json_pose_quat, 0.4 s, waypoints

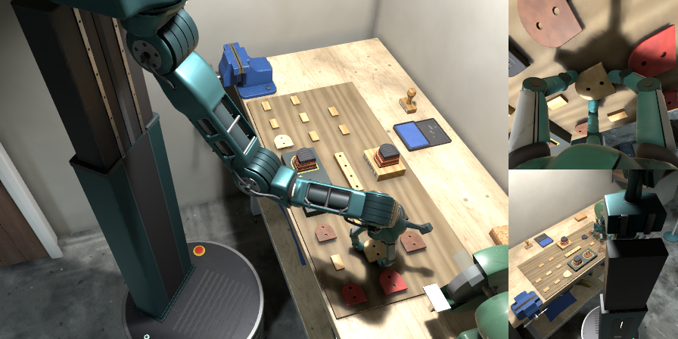R 559 64 876, 0 0 -100, -34 -94 0, 53, tips 0 -35 152, 30 17 152, -30 17 152. Base. Camera 550 -613 1870, -28 60 -75, 91 41 -1
{"arm": {"position": [0.559, 0.064, 0.876], "rotation": [0.000, -0.985, 0.175, 0.000], "gripper": 0.053, "thumb": [0.000, -0.035, 0.152], "index": [0.030, 0.017, 0.152], "middle": [-0.030, 0.017, 0.152]}, "base": [0.000, 0.000, 0.000]}

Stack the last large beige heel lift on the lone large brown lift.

{"arm": {"position": [0.557, 0.066, 0.917], "gripper": 0.037, "thumb": [0.000, -0.009, 0.141], "index": [-0.002, -0.001, 0.135], "middle": [0.004, -0.002, 0.134]}}
